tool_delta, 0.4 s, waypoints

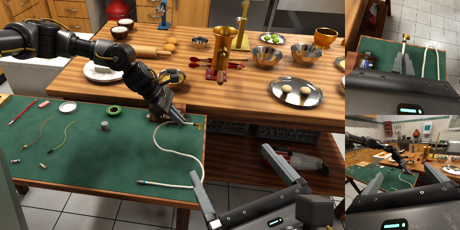R 98 307 238, -28 7 96, 94 -20 29, 110. L 38 572 637, 66 74 -12, -18 0 -98, 6. Camera 683, 1 65 76, 100 -2 0

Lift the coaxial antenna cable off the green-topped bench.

R566513495 L545501449500500500494
